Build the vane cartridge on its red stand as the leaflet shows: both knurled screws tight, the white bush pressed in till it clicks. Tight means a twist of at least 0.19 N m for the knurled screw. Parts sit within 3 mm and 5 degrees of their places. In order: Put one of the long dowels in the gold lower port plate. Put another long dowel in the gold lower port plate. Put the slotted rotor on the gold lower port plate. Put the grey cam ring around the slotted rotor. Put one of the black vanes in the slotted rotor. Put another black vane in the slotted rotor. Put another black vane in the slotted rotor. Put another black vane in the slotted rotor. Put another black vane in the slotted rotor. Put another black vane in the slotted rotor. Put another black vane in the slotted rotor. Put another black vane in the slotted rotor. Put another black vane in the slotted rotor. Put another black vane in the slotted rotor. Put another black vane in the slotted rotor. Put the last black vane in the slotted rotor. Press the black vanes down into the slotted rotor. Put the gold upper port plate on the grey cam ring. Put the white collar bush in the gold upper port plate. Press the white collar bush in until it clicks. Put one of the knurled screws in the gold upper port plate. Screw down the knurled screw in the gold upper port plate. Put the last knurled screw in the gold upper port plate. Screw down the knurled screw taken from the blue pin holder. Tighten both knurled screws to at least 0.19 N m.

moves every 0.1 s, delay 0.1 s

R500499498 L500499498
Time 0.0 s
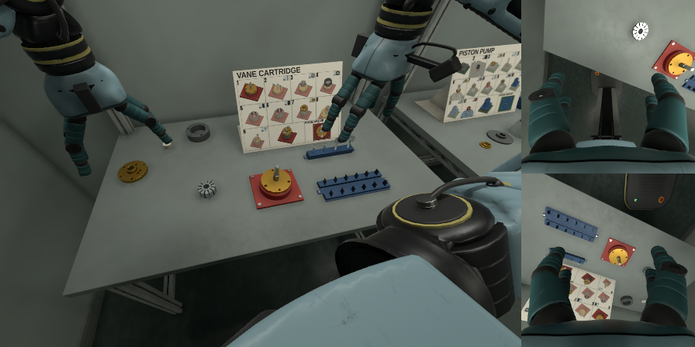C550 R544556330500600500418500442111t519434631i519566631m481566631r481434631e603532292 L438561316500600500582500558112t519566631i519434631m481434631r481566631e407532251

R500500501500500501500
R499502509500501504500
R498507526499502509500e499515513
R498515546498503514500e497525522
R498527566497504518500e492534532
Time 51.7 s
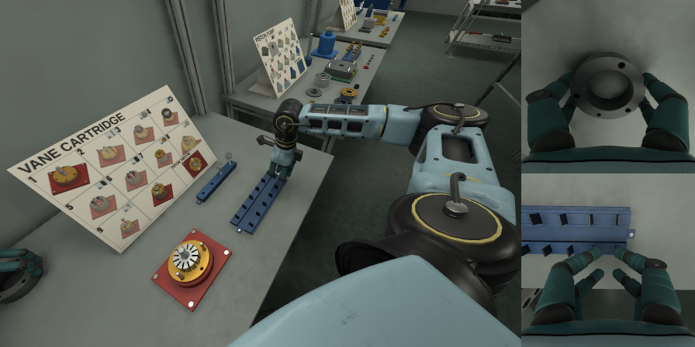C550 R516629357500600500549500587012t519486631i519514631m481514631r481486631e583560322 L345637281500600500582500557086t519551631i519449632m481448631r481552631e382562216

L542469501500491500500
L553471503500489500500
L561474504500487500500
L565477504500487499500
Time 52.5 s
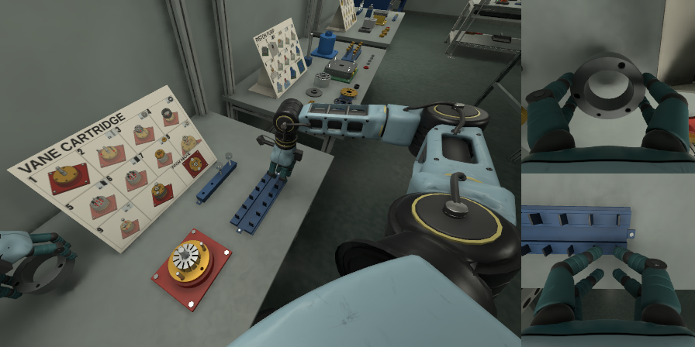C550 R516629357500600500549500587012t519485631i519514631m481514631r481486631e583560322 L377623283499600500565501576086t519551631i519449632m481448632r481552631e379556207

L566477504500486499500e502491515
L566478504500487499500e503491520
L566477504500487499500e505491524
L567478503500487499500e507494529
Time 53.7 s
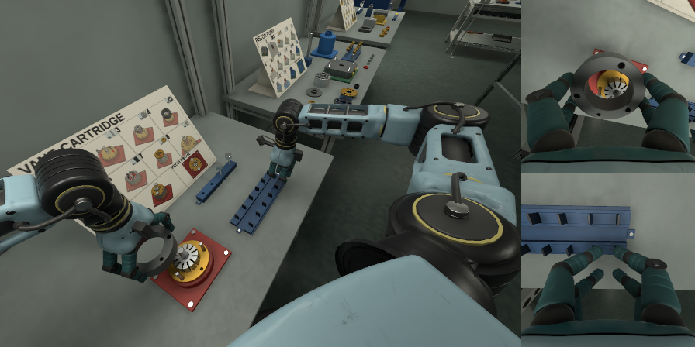C550 R516629356500600500549500587013t519485631i519514631m481514631r481486631e583560322 L442607288499600500523500597086t519551631i519449632m481448632r481552631e388549234

L517520501500496499500
L507517500
L502510498
hold
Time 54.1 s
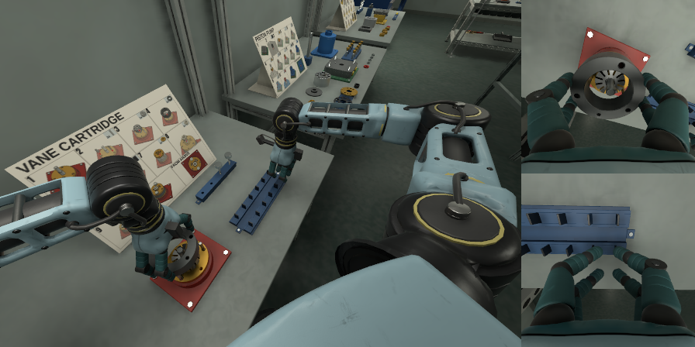C550 R515628356500600500549500587013t519485631i519514631m481514631r481486631e583559322 L450611289499600500517501599086t519551631i519449632m481448632r481552631e392551240

L500499498
L500497499
hold
hold
hold
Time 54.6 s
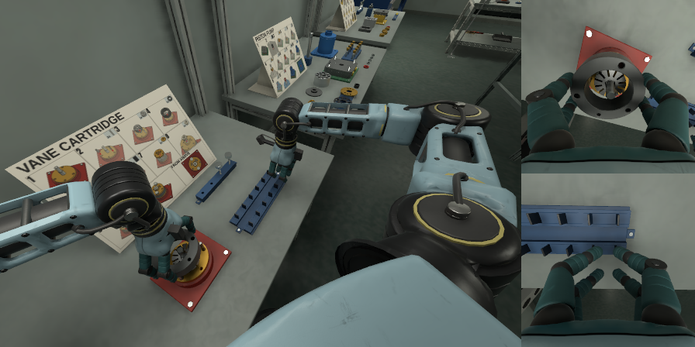C550 R516628356500600500549500587013t519485631i519514631m481514631r481486631e583560322 L451614289500600500516500599086t519551631i519449632m481448632r481552631e392552240

Li501536497m501537497r501464497
Li501536497m501537497r501464497
L499496498i501536497m501537497r501464497
Li501536497m501537497r501464497
Li501536497m501537497r501463497
L500497498i501536497m501537497r501463497
Li501536497m501537497r501464497
Li501536497m501537497r501464497
Li501536497m501537497r501464497
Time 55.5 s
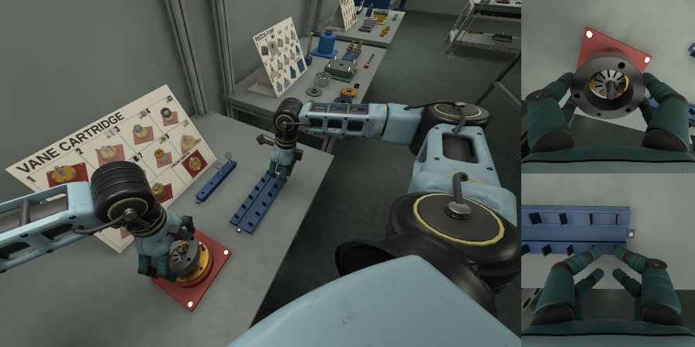C550 R516628356500600500549500587013t519485631i519514631m481514631r481486631e583560322 L450614289500600500517500599086t519551631i519449632m481448632r481552631e392552240

Li501536497m501537497r501463497
Li501536497m501537497r501463497
Li501536497m501537497r501464497
Li502536497m502537497r502464497
Li502536497m502537497r502463497
Li502536497m502537497r502463497
Li502536497m502537497r502463497
Lt499477499i502536497m502537497r502464497
L501496498i502536497m502537497r502464497
L505496500500501500500i502536497m502537497r502463497
L509496501i502536498m502537498r502464498
L508496501t499477500i502536498m502537498r502464498
Li502536498m502537498r502464498
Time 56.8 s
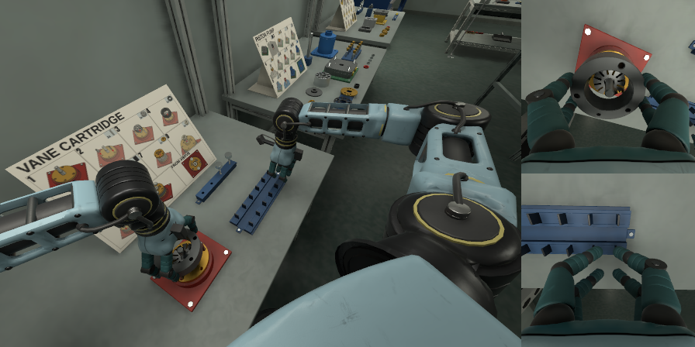C550 R516628357500600500549500587013t519485631i519514631m481514631r481486631e583560322 L452614289499600500517500599086t519551631i519449632m481448632r481552631e393552241

Li502536498m502537498r502464498
L500497498i502537498m502537498r502464498
Li502537497m502537497r502464497
Li502537497m502537497r502464497
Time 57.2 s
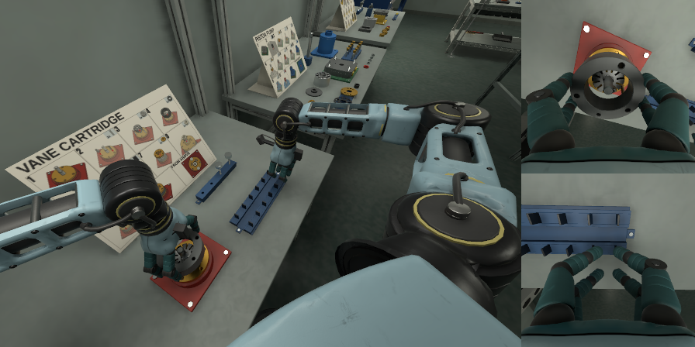C550 R516628356500600500549500587013t519485631i519514631m481514631r481486631e583560322 L453614289499600500517500598086t519551631i519448632m481448632r481552632e394552242

Li502537497m502537497r502464497
Li502537497m502537497r502464497
Li502537498m502537498r502464498
Li502537498m502537498r502464498
Li502537497m502537497r502464497
Li502537497m502537497r502464497
Li502537497m502537497r502464497
Li502537497m502537497r502464497
Li502537497m502537497r502464497
Li502537497m502537497r502464497
Li502536497m502537497r502464497
Li502536497m502537497r502464497
Li502536497m502537497r502464497
Li502537497m502537497r502464497
Li502537497m502537497r502464497
L500497499501501499500i502536497m502537497r502464497
Li502536497m502537497r502464497
L501499499i502536497m502537497r502464497
L501501498i502536497m502537497r502464497
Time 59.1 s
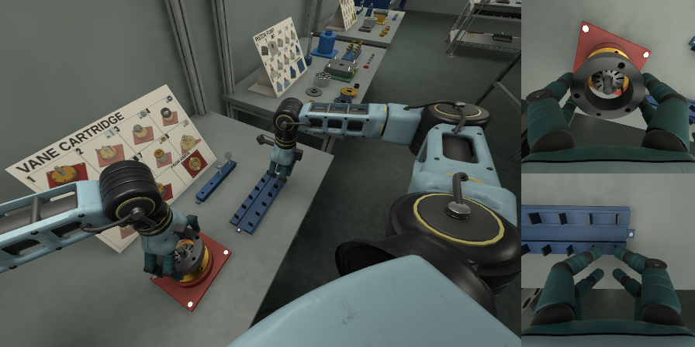C550 R516628356500600500549500587013t519485631i519514631m481514631r481486631e583560322 L453614290500600500518500598086t519551631i519448632m481448632r481552632e393552241

L501503498i502536497m502537497r502464497
L500503498i502536497m502537497r502464497
L500503498i502536497m502537497r502464497
L500503498i502536497m502537497r502464497
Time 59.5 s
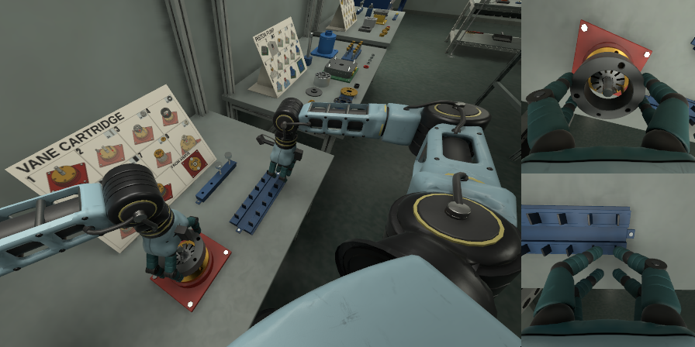C550 R516628356500600500549500587013t519485631i519514631m481514631r481486631e583560322 L453616289500600500518500598086t519551631i519448632m481448632r481552632e394553241

L500503499i502536497m502537497r502464497
L500503499i502536497m502537497r502464497
L500503499i502536497m502537497r502464497
L500503498i502536497m502537497r502464497
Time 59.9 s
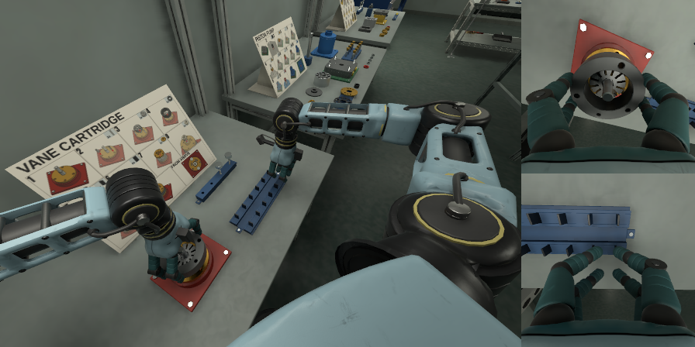C550 R516628356500600500549500587013t519485631i519514631m481514631r481486631e583560322 L453618290500600500518500598086t519551631i519448632m481448632r481552632e394554242

L500503498i502536497m502537497r502464497
L500502498i502536497m502537497r502464497
L500503498i502536497m502537497r502464497
L500503498i502536497m502537497r502464497
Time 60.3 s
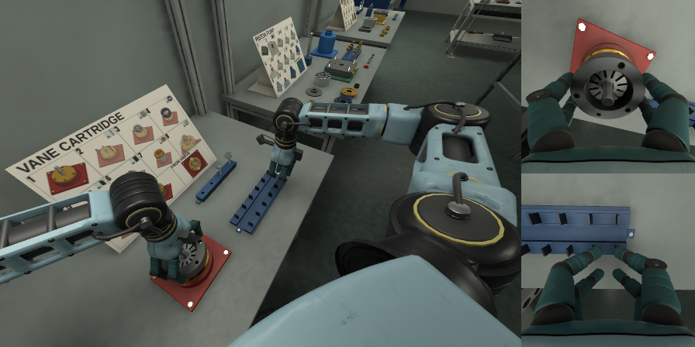C550 R516628356500600500549500587013t519485631i519514631m481514631r481486631e583560322 L453620289500600500518500598086t519551631i519448632m481448632r481552632e394555242

L500503499i502536497m502537497r502464497
L500503499i502536497m502537497r502464497
L500503499i502536497m502537497r502464497
L500503498i503536497m503537497r503464497
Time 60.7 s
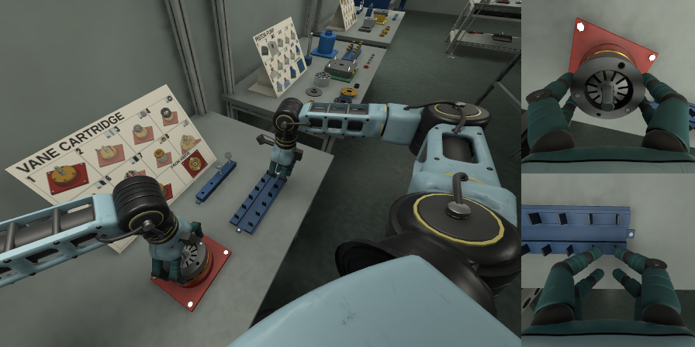C550 R516628356500600500549500587013t519485631i519514631m481514631r481486631e583560322 L453623290500600500518500598086t519551631i519448632m481448632r481551632e394556242

L500503498i503536497m503537497r503464497
L500503498i503536497m503537497r503464497
Li503536497m503537497r503464497
Li503536497m503537497r503464497
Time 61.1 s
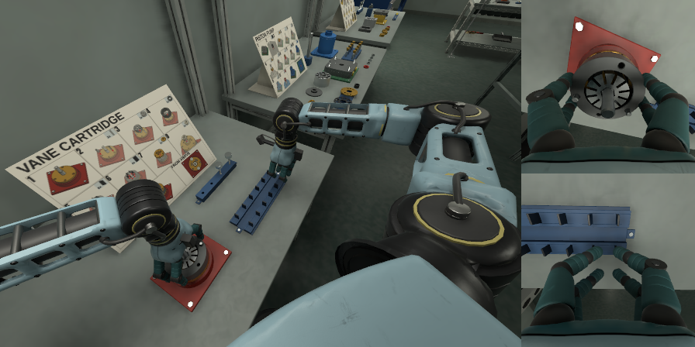C550 R516628356500600500549500587013t519485631i519514631m481514631r481486631e583560322 L453625290500600500518500598086t519551631i519448632m481448632r481551632e394557242

Li503536497m503537497r503464497
Li503536497m503537497r503464497
Li503536497m503537497r503464497
Li503536497m503537497r503464497
L500497498500500500500i503536497m503537497r503464497
Li503536497m503537497r503464497
Li503536497m503537497r503464497
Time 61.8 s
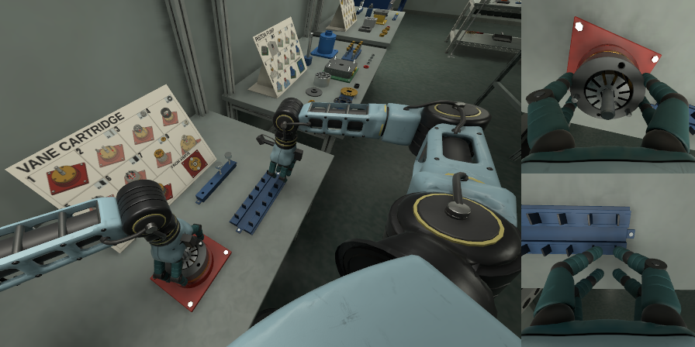C550 R516628356500600500549500587013t519485631i519514631m481514631r481486631e583560322 L453625290500600500518500598086t519551631i519448632m481448632r481552632e394557242

Li503536497m503537497r503464497
Li503536497m503537497r503464497
Li503536497m503537497r503464497
Li503536497m503537497r503464497
Li503536497m503537497r503464497
R502499499 L500500498t499484501i502526500m502526500r502474500
R507501500500501500500 Lt500495501i501507501m501508501r501493501
R512504501500502500500 Lt500501500i500499500m500499500r500501500
R513511502 L501501499t500503500i500496500m500496500r500503500
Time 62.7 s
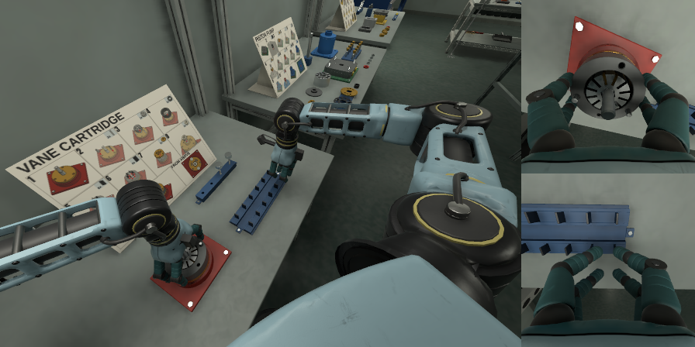C550 R517629357500600500549500587013t519485631i519514631m481514631r481486631e583559322 L453625290500600500518500598088t519552631i519448632m481447631r481553631e394557242

R510517501 Lt500506500i500495500m500495500r500505500
R506518500501501500500 L500500499t500513500i500487500m500487500r500513500
R503515499 L499497499t500513500m500489500r500511500
R501509499 L499489498t500508500i500492500m500493500
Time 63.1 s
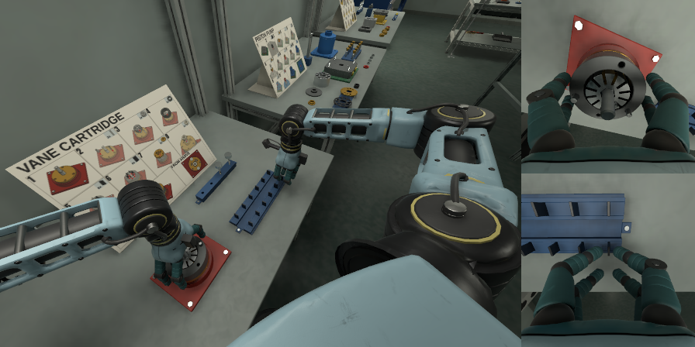C550 R520634358500600500551500586013t519485631i519514631m481514631r481486631e584560321 L453625290500600500518500598108t519562631i519439632m481438632r481562632e394557242

L500478498501500500500t499502500
L499464498
L495455494
L479459481t500499500
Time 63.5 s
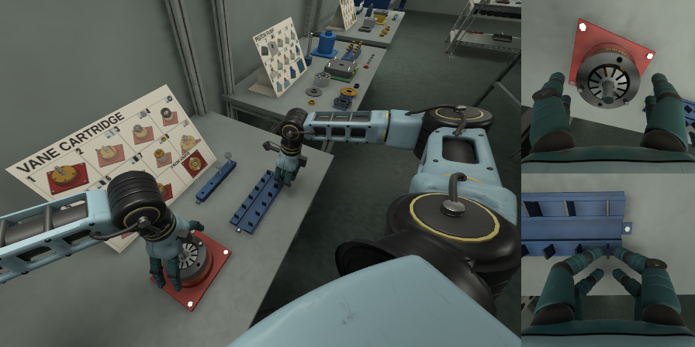C550 R520636358500600500551500586013t519485631i519514631m481514631r481486631e584561321 L453619290500600501518499598112t519567631i519433632m481434632r481566631e393555242

L461471465
R499498498500500500500 L446487453
L440499446
L438507445
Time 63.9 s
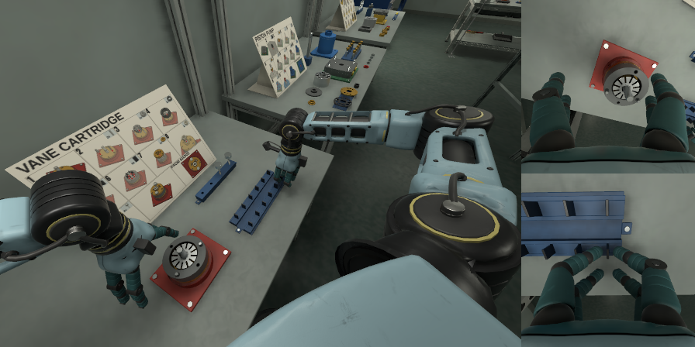C550 R520636358500600500551500586013t519485631i519514631m481514631r481486631e584560320 L440608279501600502518498598112t518566631i519434632m481434632r481566631e385550229

L439511445
L439514445
L439516445
L439517444
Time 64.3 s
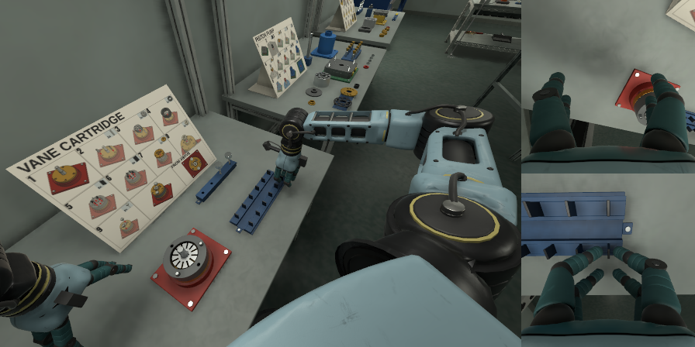C550 R520636358500600500551500586013t519485631i519514631m481514631r481486631e584561321 L422611264501600502518498598112t518566631i519434632m481434632r481566631e378552200

L438516444
L439516444
L438516445
L439517445
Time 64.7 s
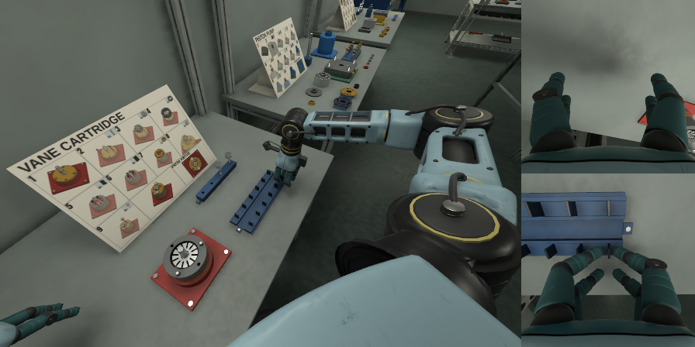C550 R520636358500600500551500586013t519485631i519514631m481514631r481486631e584561321 L399617244501600502518498598112t518566631i519434632m481434632r481566631e384554171

Re498500501 L439516445e532501454
L439516444e530501463
L439516444e526501471
L439516445e520501480
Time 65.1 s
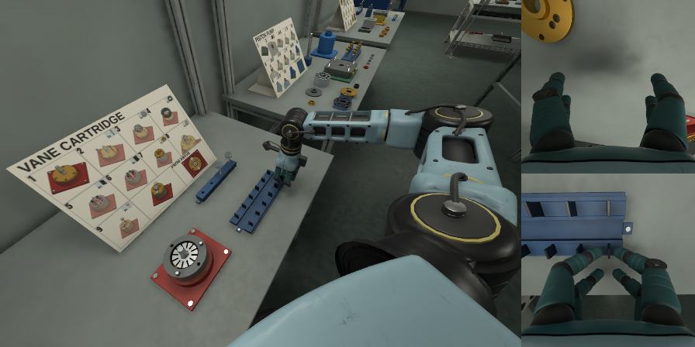C550 R520636358500600500551500586013t519485631i519514631m481514631r481486631e584560321 L378622226501600501518498598112t518566631i519434632m481434632r481566631e395554153

L441516447
L447514452499500502500
L456513459
L469513470
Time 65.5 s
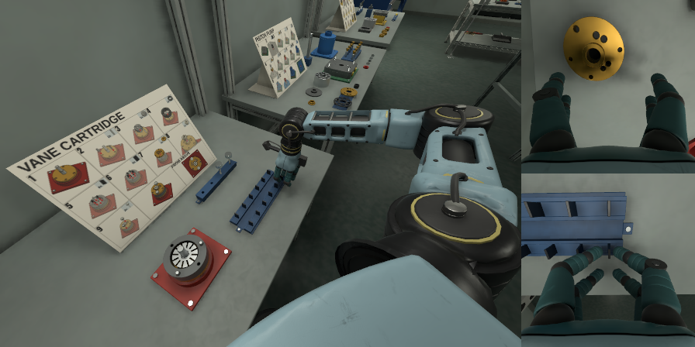C550 R520635358500600500551500586013t519485631i519514631m481514631r481486631e584560321 L359628210501600501518499598112t518566631i519434632m481434632r481566631e400554148

L481514481
L491510490
hold
L499501498
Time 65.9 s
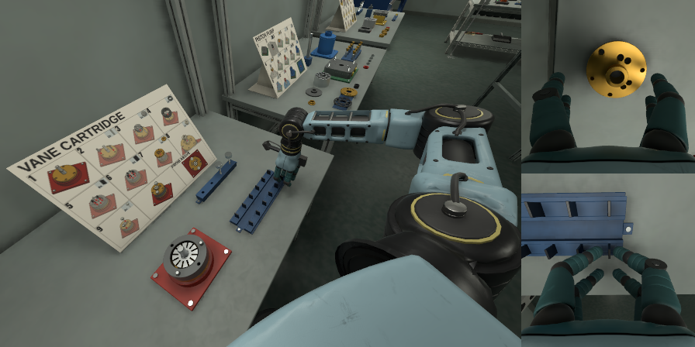C550 R520635358500600500551500586013t519485631i519514631m481514631r481486631e584560321 L352632203500600501518499598112t518566631i519434632m481434632r481566631e400554148

hold
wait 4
L502500500
hold
hold
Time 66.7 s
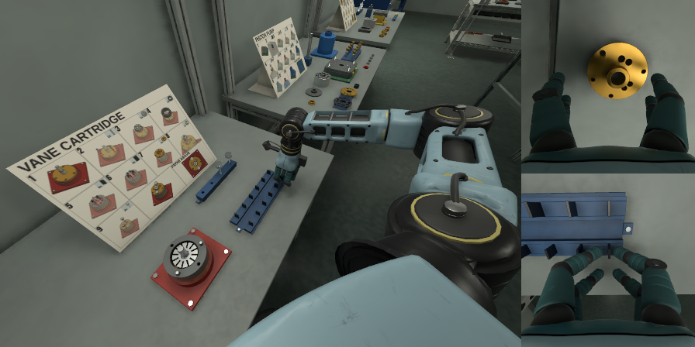C550 R520635358500600500551500586013t519485631i519514631m481514631r481486631e584560321 L352632203500600500518500598112t518566631i519434632m481434632r481566631e400554148

hold
R501500500
R502500501 L500499500
hold
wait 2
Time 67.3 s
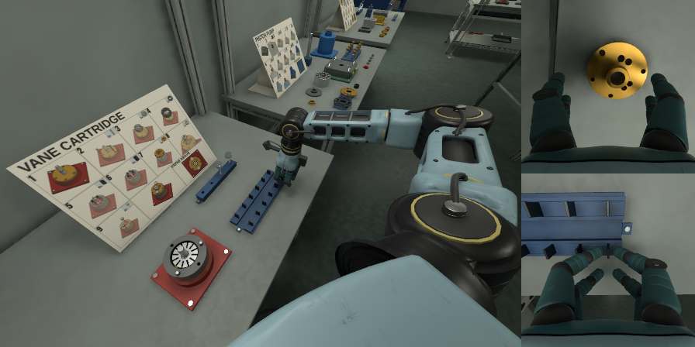C550 R520636358500600500551500586013t519485631i519514631m481514631r481486631e584560321 L352632204500600500518500598112t518566631i519434632m481434632r481566631e400554148

hold
Rt500504500i500496500m500496500r500505500
hold
Rt500504500i500496500m500496500r500505500
Rt500504500i500496500m500496500r500505500
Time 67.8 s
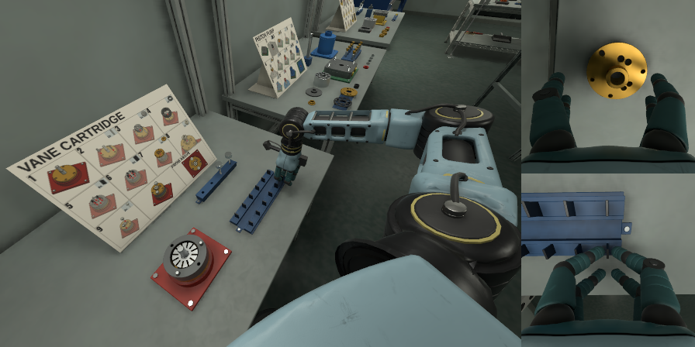C550 R520636358500600500551500586008t519488631i519512631m481512631r481488631e584560321 L352632204500600500518500598112t518566631i519434632m481434632r481566631e400554148

Rt500504500i500496500m500496500r500505500
Rt500504500i500496500m500496500r500505500
Rt500504500i500495500m500495500
Rt500501500i500497499m500498499r500503499
Rt499504498i500492496m500493497r500507496
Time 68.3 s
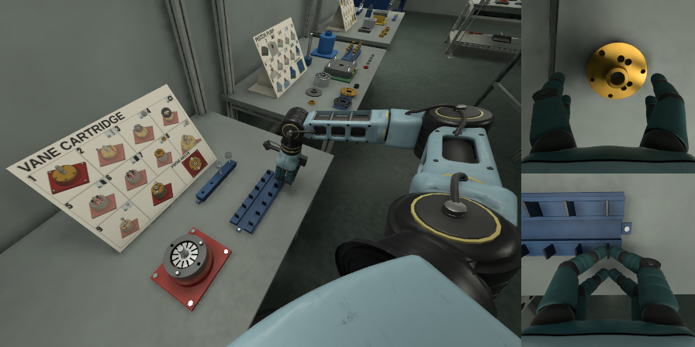C550 R520636358500600500551500586000t519492631i519509631m481508631r481494632e584560321 L352632204500600500518500598112t518566631i519434632m481434632r481566631e400554148

Rt499507496i500488493m500489494r500512493
Rt500508496i500488494m500488494r500512494
Rt500509496i500487494m500487494r500513494
Rm500488494
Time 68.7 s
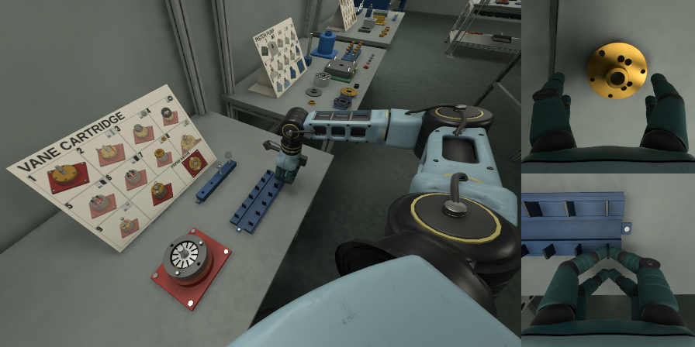C550 R520636358500600500551500586000t518493631i519507630m481507631r481495630e584560321 L352632204500600500518500598112t518566631i519434632m481434632r481566631e400554148

hold
hold
R501491500
R500481499500499500500
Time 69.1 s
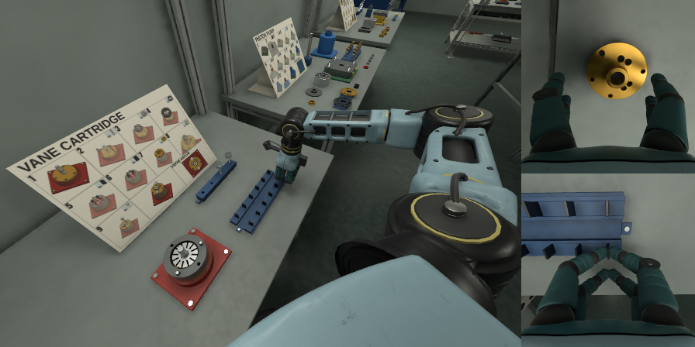C550 R520636358500600500551500586000t519493631i519507631m481507631r481495631e584560321 L352632204500600500518500598112t518566631i519434632m481434632r481566631e400554148

R494470493500492500500
R486464485500484500500
R471467471500474500500
R459473459500467500500
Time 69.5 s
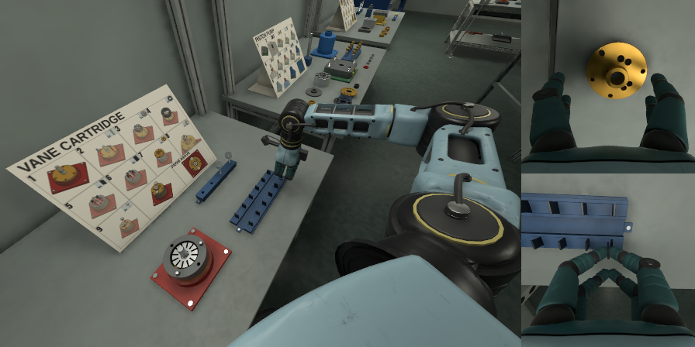C550 R519627357500600501545500590000t519493630i519507631m481507631r481495631e585559321 L352632204500600500518500598112t518566631i519434632m481434632r481566631e400554148

R450479450499463500500
R447481447499462500500
R446481445499461500500
R445481445499461500500e452503522
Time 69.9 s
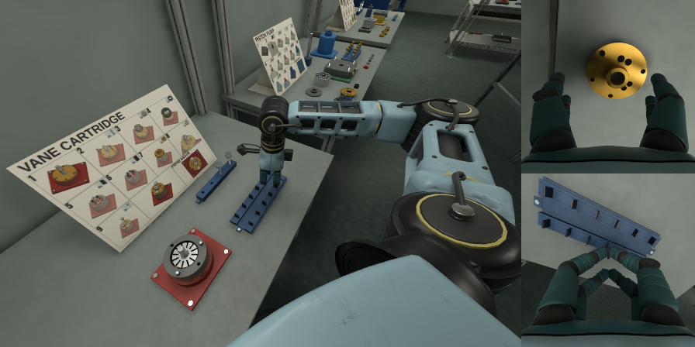C550 R503619342500600501506499600000t519493630i519507631m481507631r481495631e578560326 L352632204500600500518500598112t518566631i519434632m481434632r481566631e400554148

R445481445499461500500e444501521 Le500503500
R445482445499461501500e438499518
R446482445500461501500
R447481445500461501500
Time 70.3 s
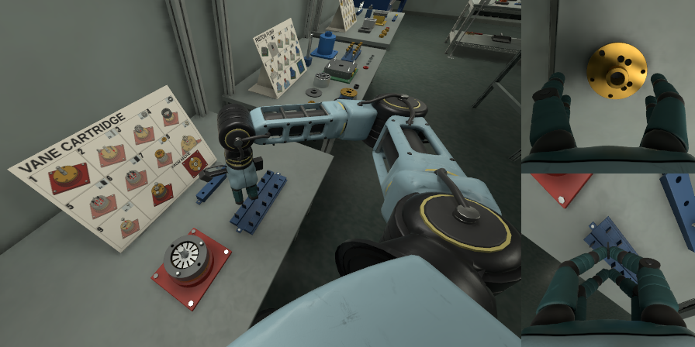C550 R484613324500600500461500592000t519493630i519507631m481507631r481495631e560561333 L352632204500600500518500598112t518566631i519434632m481434632r481566631e400555148

R448481446499462501500
R450485449499464500500
R461501460499471501500
R474518473500479501500
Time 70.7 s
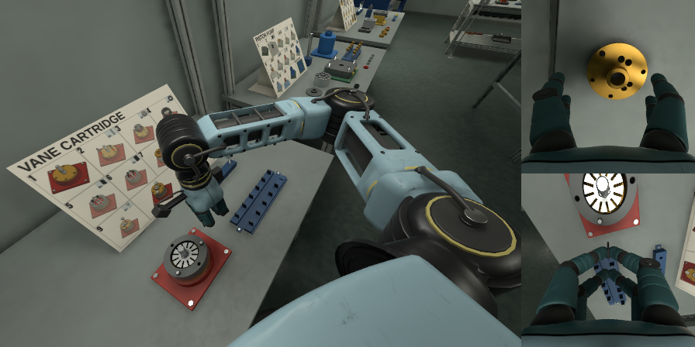C550 R466607306500600500425500566000t519493630i519507631m481507631r481495631e536559335 L352632204500600500518500598112t518566631i519434632m481434632r481566631e401555148

R488526486500488501500 L502499500
R496525495
R500516499
Rt500508497i499487494
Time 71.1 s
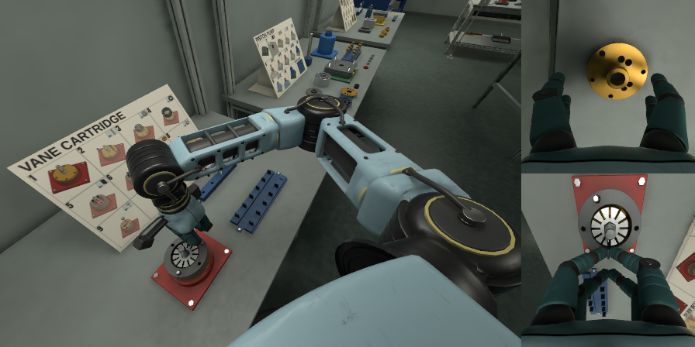C550 R459612299501600500414500551000t519493630i519507631m481507631r481495631e527562333 L352632204500600500518500598112t518566631i519434632m481434632r481566631e401555148

Ri499487494
Ri499487494
Ri499487494
Ri499487494
Ri498487494
Ri498487494
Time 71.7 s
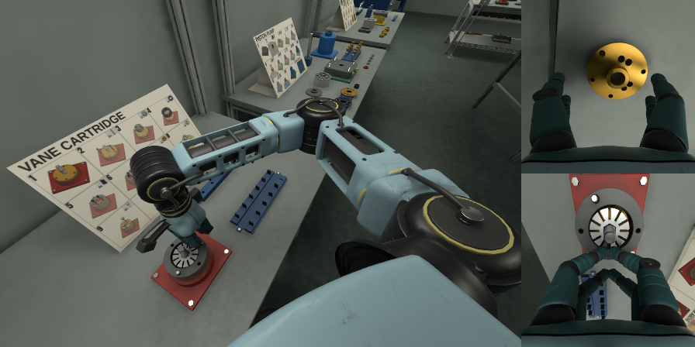C550 R459615299500600500414500551000t519493631i519508631m481507631r481495631e527563333 L352632204500600500518500598112t518566631i519434632m481434632r481566631e401555148

Ri498487494
Ri498487494
Ri498487494
Ri498487494
R502500500i498487494
Ri498487494
Ri498487494
Ri498487494
Ri498487494
Ri498487494
Ri498488494
Ri498488494
Ri498487494
Ri498487494
Ri498488494
Ri498488494
Ri498488494
Ri498488494
Ri497488494
Ri497487494
R501500501i497487494
R500500501i497488494
Ri497488494
R500500500t501508496i497488494
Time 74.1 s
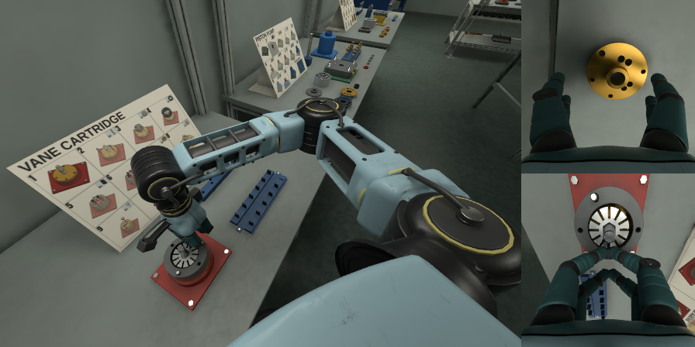C550 R459616299500600500414500551000t519493631i519508631m481507631r481495631e528563333 L352632204500600500518500598112t518566631i519434632m481434632r481566631e401555148

R501502500i497488494
R501504500i497488494
R501505500i497487494
R501505500i497487494
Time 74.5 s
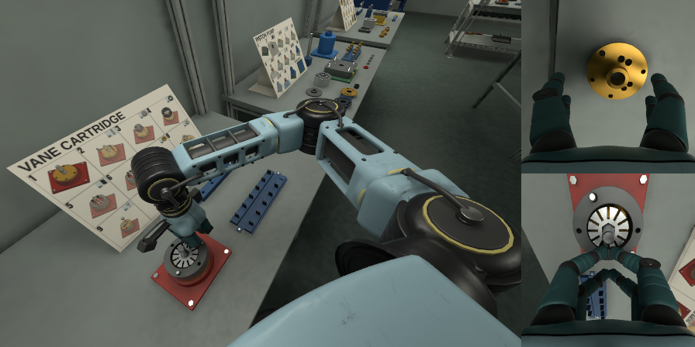C550 R459616299500600500414500551000t519494630i519508631m481507631r481495631e527564333 L352632204500600500518500598112t518566631i519434632m481434632r481566631e401555148

R502505499i497487494
R502506499i497487494
R502506499i497487494
R501505500i497487495
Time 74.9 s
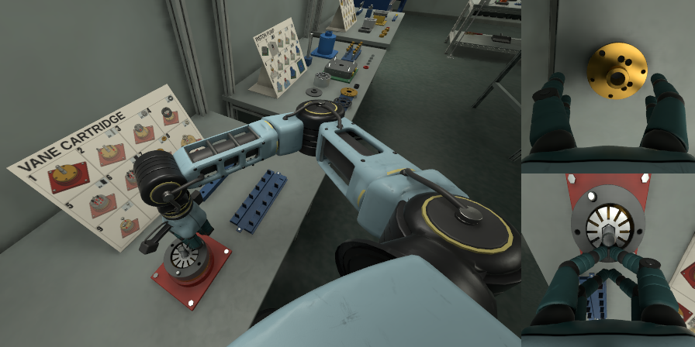C550 R459618299500600500414500551000t519494630i519508631m481507631r481495631e528564333 L352632204500600500518500598112t518566631i519434632m481434632r481566631e401555148

R501503500i497487495
Ri497487494
Ri497487494
Ri497487494
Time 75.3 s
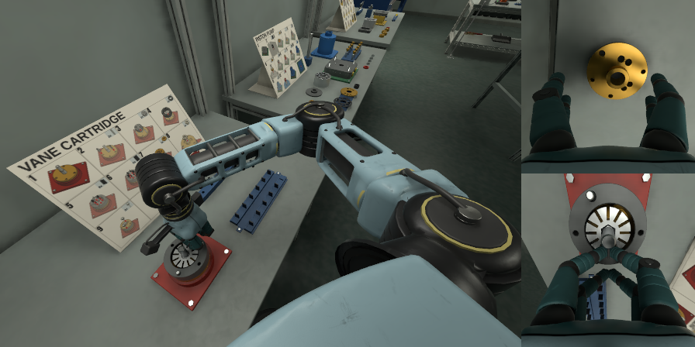C550 R459620299500600500414500551000t519494631i519508631m481507631r481495631e528565333 L352632204500600500518500598112t518566631i519434632m481434632r481566631e401555148

Ri498487494
Ri498487494
Rt500504498i499493497m500494497r500506497
Rt500501500i500501500m500499500r500499500
Rt500498500i500502500m500502500r500498500
Rt500496500i500504500m500504500r500496500
